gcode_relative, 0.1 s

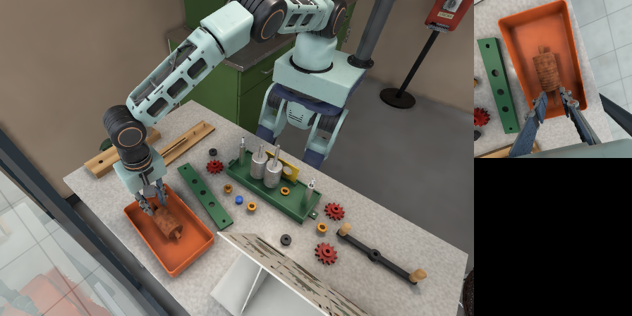R 684 -110 61, 0 0 -100, 99 -17 0, 32. Base. Camera 857 280 671, -55 -38 -75, -60 80 2

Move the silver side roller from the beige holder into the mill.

G91 G1 X-0.4 Y-0.4 Z10.0
